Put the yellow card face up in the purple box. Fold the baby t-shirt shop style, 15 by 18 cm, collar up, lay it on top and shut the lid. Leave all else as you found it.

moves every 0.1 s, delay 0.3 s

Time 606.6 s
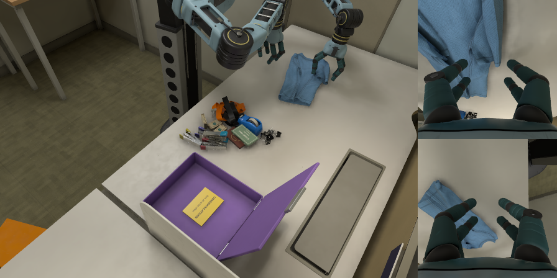C550 R560675501502600505445497584036t519474631i519526631m481526631r481474631e518622434 L619690493485598488589508455065t519540631i519460631m481460631r481540632e599622570

L499510500t500488500i500512500m500511500r500489500
L501505500m500511500r500489500
L501501500t500497499i500505499m500505499r500495499
L501500500t500490498i500516496m500516496r500484496
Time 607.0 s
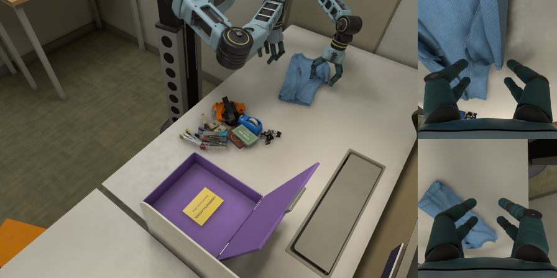C550 R560675501502600505445497584036t519474631i519526631m481526631r481474631e518622434 L618696492482597486589511455063t519539631i519460631m481460631r481540632e597625568

L501500499t500482496i500526492m500527492r500474492
L501500499t500480495i500529490m500529490r500471490
L501499500t500483495i500523491m500523491r500477491
L501499500t500487496i500515494m500515494r500485494
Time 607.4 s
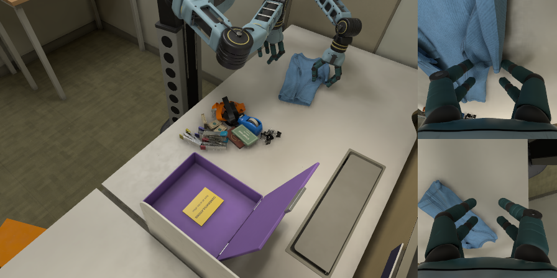C550 R560675501502600505445497584036t519474631i519526631m481526631r481474631e518622434 L618697492482597486589510455040t519528630i519472630m481472631r481528631e597626567

Lt500489497i500512496m500512496r500488496
L500499500i500511497m500510497r500490497
L500499500t500493498i500508498m500507498r500493498
L501499500t500495499i500504500m500503500r500497500
